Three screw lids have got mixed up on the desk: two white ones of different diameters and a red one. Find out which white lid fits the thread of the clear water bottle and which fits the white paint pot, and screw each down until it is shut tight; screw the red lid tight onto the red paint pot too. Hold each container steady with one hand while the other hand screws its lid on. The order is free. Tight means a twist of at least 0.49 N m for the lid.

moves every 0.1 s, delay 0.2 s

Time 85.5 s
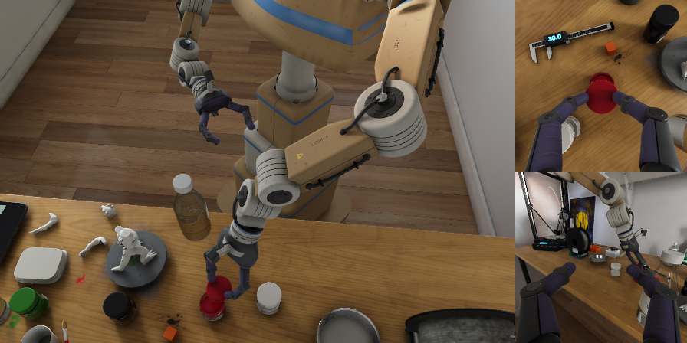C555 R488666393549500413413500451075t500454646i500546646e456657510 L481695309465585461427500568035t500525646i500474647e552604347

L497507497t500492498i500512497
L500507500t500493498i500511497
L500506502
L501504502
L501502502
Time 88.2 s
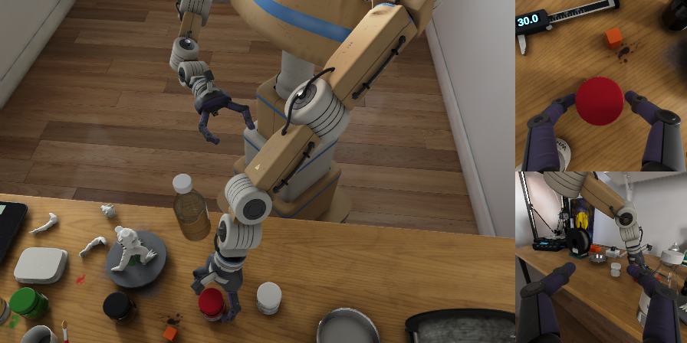C555 R488666393549500413413500451075t500454646i500546646e456657510 L477711306471590469427500568069t500543646i500458647e530621367

hold
Lt500495500i500505500
Lt500495500i500505500
Lt500495500i500505500
Lt500495500i500505500
Lt500495500i500505500
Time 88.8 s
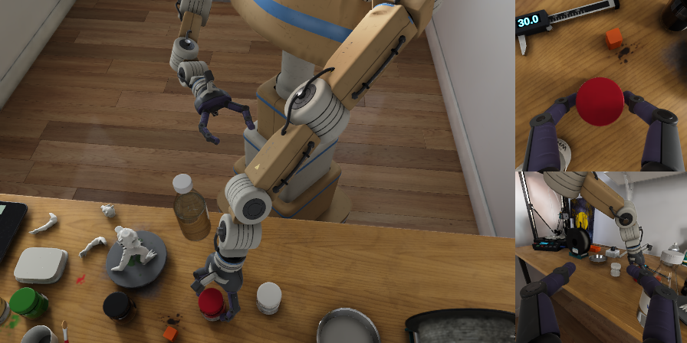C555 R488666393549500413413500451075t500454646i500546646e456657510 L477711306471590469427500568056t500537646i500464647e530621367

Lt500495500i500505500
Lt500496499i500506499
Lt500488497i500519495
Lt500480494i500530490
Lt500478493i500533488
Lt500477493i500533489
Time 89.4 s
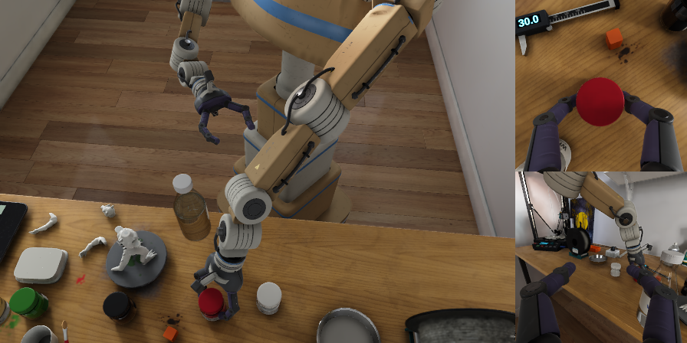C555 R488666393549500413413500451075t500454646i500546646e456657510 L477711306471590469427500568047t500532646i500468646e531621367

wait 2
L505495503500499500500
L504487504
L502476507500501500500
L502469509
L506465517500502500500
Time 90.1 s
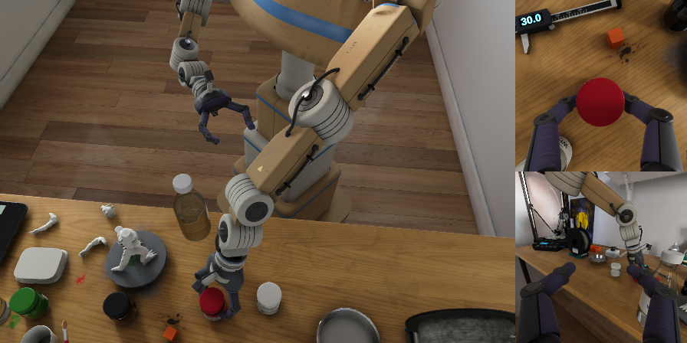C555 R488666393549500413413500451075t500454646i500546646e456657510 L478710306471590468426500567046t500531646i500469646e534618362

L509459529500503500500
L512458538501504500500
L513463544501505499500
L514467549501505499500
L515472550501505499500
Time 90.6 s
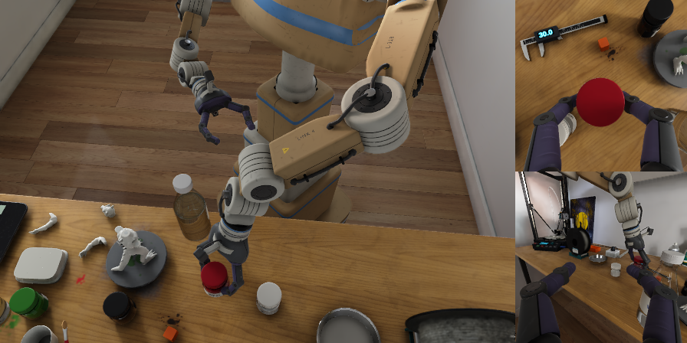C555 R488666393549500413413500451075t500454646i500546646e456657510 L481691316469590469429500570046t500531646i500469646e551602347

L516475552501505499500
L517476553501506499500
L516477553501506499500
L516477554501505499500
L515477555501505499500e479472506
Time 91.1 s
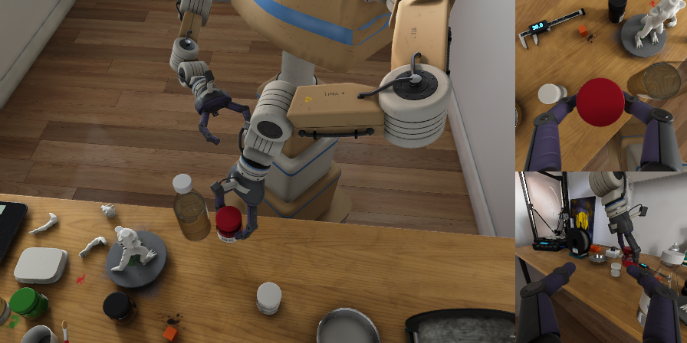C555 R488666393549500413413500451075t500454646i500546646e456657510 L489676341466590471436500577046t500531646i500469646e559593343

L515477553501505498500e472458511
L513479552501505498500e465454518
L507484549501503498500e459458526
L500489545501502498500e457466531
L495493540e460477532
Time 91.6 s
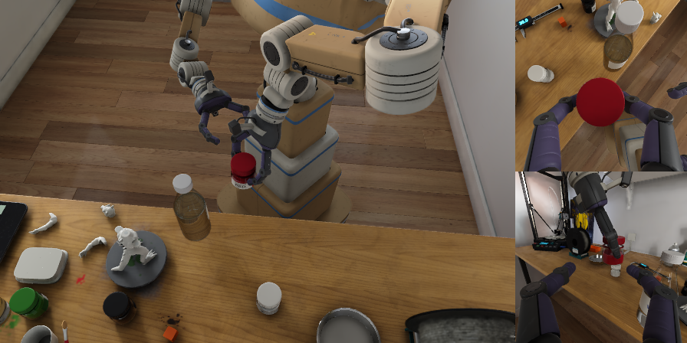C555 R488666393549500413413500451075t500454646i500546646e456657510 L496663370463590475444500583046t500531646i500469646e544573350

L491496534e466487530
L488498531500501499500e470492529
L489499525e478492525
L492498519e485492520
L496499511e492495511
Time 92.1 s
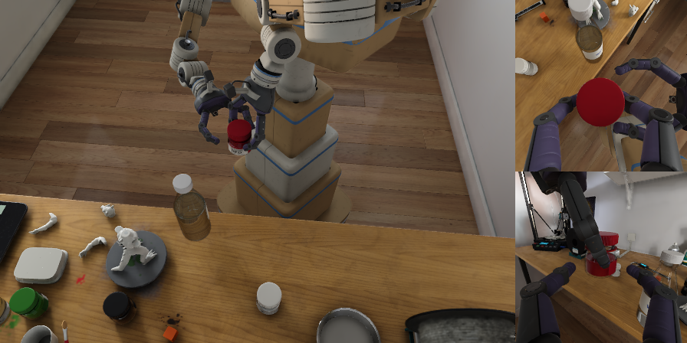C555 R488666393549500413413500451075t500454646i500546646e456657510 L491661388464590476446500584046t500531646i500469646e526565366

L499499505
hold
hold
Rt500503500i500495500
hold
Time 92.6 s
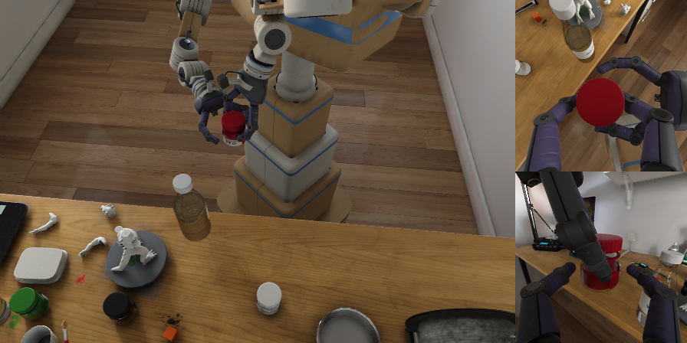C555 R488666393549500413413500451075t500454646i500546646e456657510 L489661392465590476446500584046t500531646i500469646e524564370

Rt500503500i500495500
Rt500504500i500495500
Rt500504500i500495500
Rt500504500i500495500
Rt500505500i500495500
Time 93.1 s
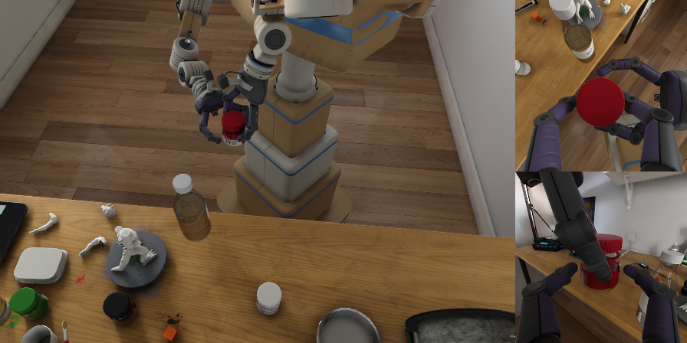C555 R488666393549500413413500451066t500458646i500541646e456657510 L489661392464590477446500584046t500531646i500469646e524564370

Rt500505500i500495500
Rt500505500i500495500
Rt500505500i500495500
Rt500499500i500495500
Rt500505499i500494499
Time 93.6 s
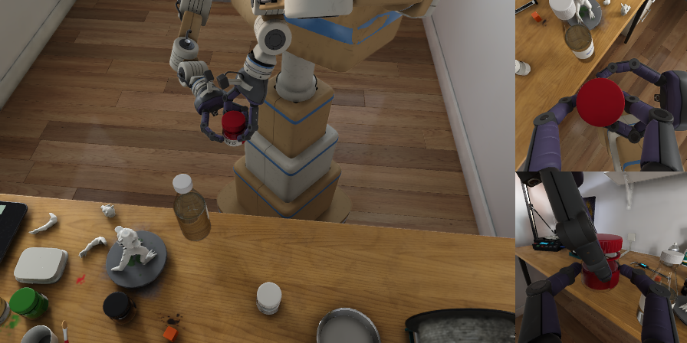C555 R488666393549500413413500451053t500464646i500534646e456657510 L489661392464590477446500584046t500531646i500469646e524564370

Rt500514497i500481496
Rt500523494i500471491
Rt500524493i500468489
Rt500525493i500467488
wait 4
R501499500 L502498500
hold
R501499500
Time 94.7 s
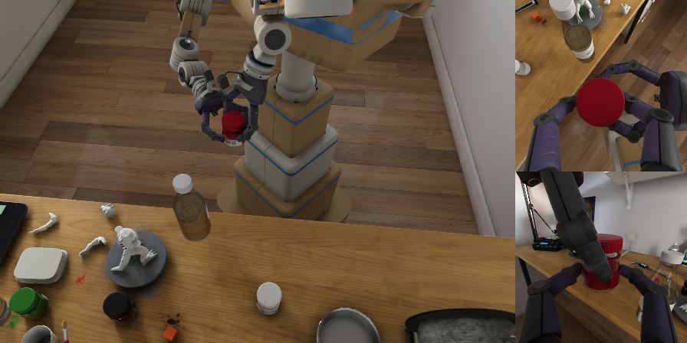C555 R488666393549500413413500451048t500467646i500531646e456657510 L489661392464590477446500584046t500531646i500469646e524564370

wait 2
Rt500533488i500455479 L501499501t500488497i500517496
Rt500536486i500451475 Lt500501500i500501500
Rt500537485i500450474 Lt500502500i500498500
Lt500504500i500496500
Lt500509500i500490500
Lt500510500
Lt500507500
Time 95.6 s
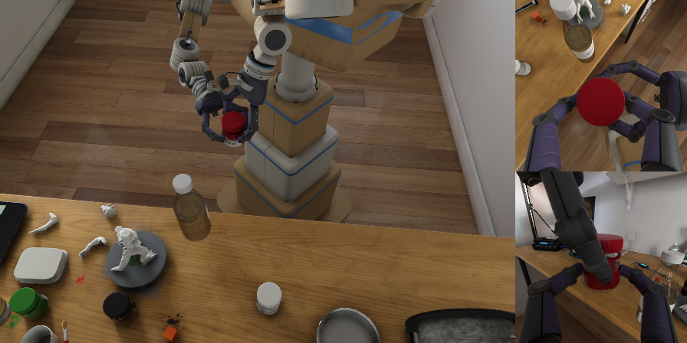C555 R488666393548500413413500452047t500467646i500531646e456657510 L489661392464590477446500584052t500535646i500466646e524564370

Lt500502500i500498500
hold
hold
L501497501502495498500
L501494501505487494500
L499490500510477490500
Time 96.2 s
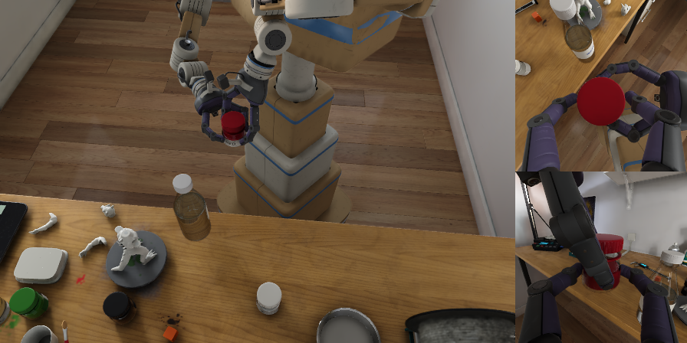C555 R488666393549500413413500451047t500467645i500531646e456657510 L489661392465591477445500584068t500543646i500458647e524563370

L499486500516466486500
L499484500520457486500
L500485500520453489500
L501490499515451494500
L501495500507449498500e504500496
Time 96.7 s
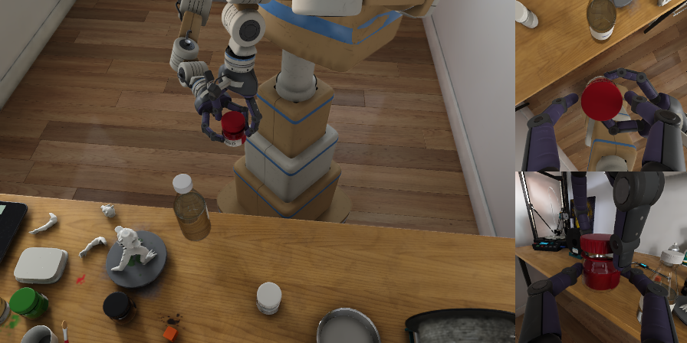C555 R488666393549500413413500451047t500467645i500531646e456657510 L489656392491599487413499549068t500543646i500458647e527562367

L501498501502447499500e501497501
L501498502501447500500
R501498501 L501498501500447500500e501503497
L501499500500446500500e500499500
L501499500500447500500
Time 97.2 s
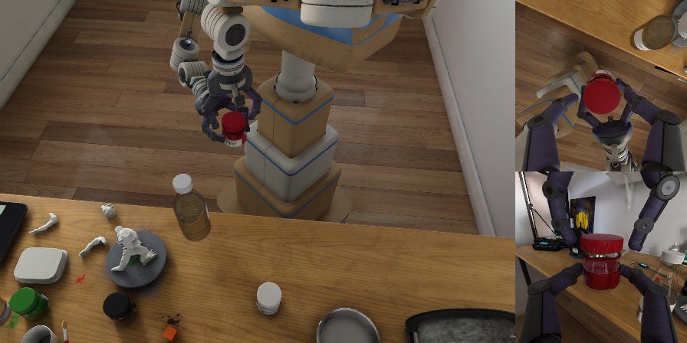C555 R488666393549500413413500451047t500467645i500531646e456657510 L489654392500600500409500459068t500543646i500458647e530563364

L501499501500446500500e500500500
L501499501500447500500e500498501
L501498501500447500500
L501498501500447500500e500504498
L501499501500447500500e500498501
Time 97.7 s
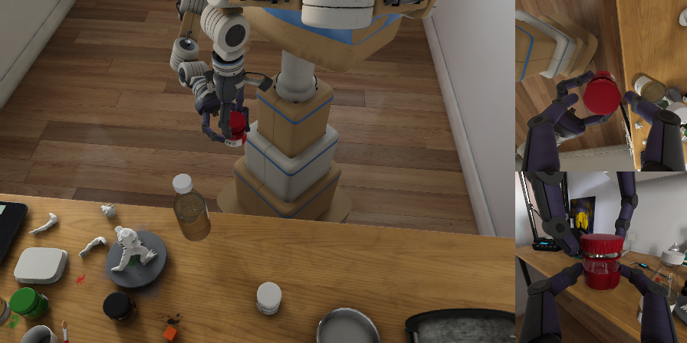C555 R488666393549500413413500451047t500467645i500531646e456657510 L489654392501600500493500400068t500543646i500458647e530563364

L501499501500448500500
L501499501499449500500
L501499501500455500500e500501500
L502499501500465500500e501494502
L502498501500477500500t500495500i500505500
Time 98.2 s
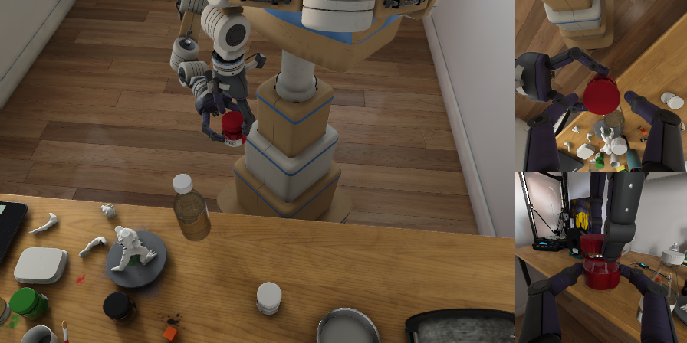C555 R488666393549500413413500451047t500467645i500531646e456657510 L489654392500600500577500436068t500543646i500458647e530564363

hold
Lt500495500i500505500
Lt500495500i500505500
Lt500495500i500505500
Lt500495500i500505500
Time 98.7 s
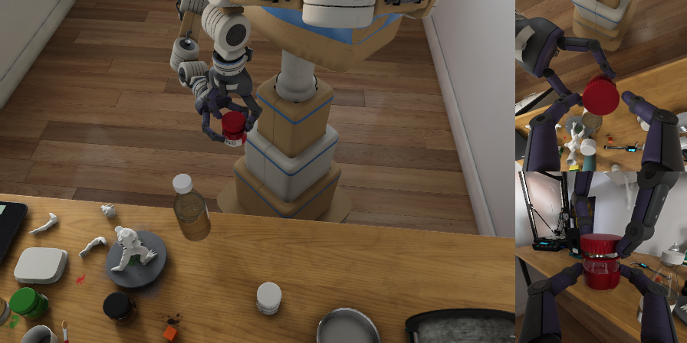C555 R488666393549500413413500451047t500467645i500531646e456657510 L489654392500600500591500460058t500538646i500463647e530563364

Lt500495500i500505500
Lt500499500i500501500
Lt500487497i500520495
Lt500474491i500539485
Lt500464485i500550474
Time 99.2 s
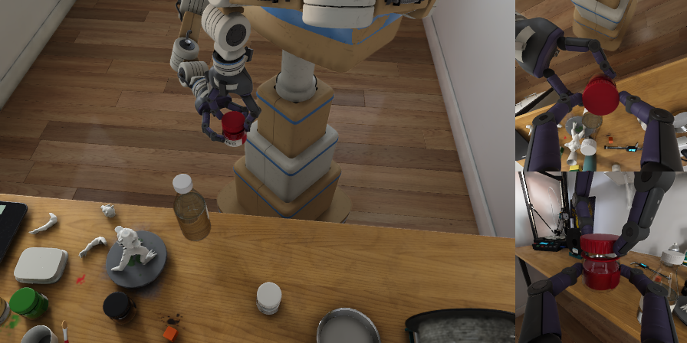C555 R488666393549500413413500451047t500467645i500531646e456657510 L489654392500600500591500459050t500533646i500466647e530563364

Li500549475
L501499500t500465485i500550474
L501500500500501500500
L501501501500513500500
L501500501500533500500
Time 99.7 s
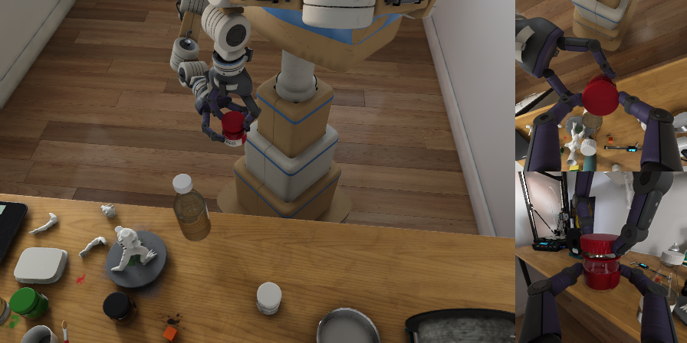C555 R488666393549500413413500451047t500468645i500531646e456657510 L489654392500600500591500459046t500530645i500468646e530563364

L501499501500548500500e499492505
Rt500536486i500449473 L501499501500554501500
L501500501500555501500
L501500501500555500500
L501499501500555500500e498492508
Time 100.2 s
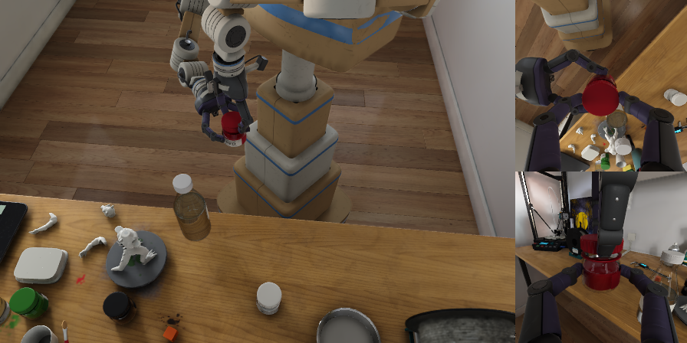C555 R488666393549500413413500451047t500468645i500531646e456657510 L489654392500600500551500414045t500530645i500468646e530560365

L500499502500555500500
L501499502500555501500
L501499501500557501500
L501500501500557500500e499492507
L501500501500555500500
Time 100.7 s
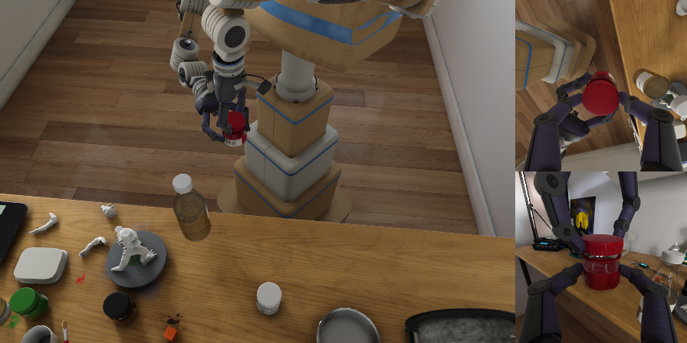C555 R488666393549500413413500451047t500467645i500531646e456657510 L489655392500600500455500411045t500530645i500468646e530556368

L501499502500555500500
L502499501500555500500
L502500501500557500500e499492508
L502500501500557500500
L501499502500555500500
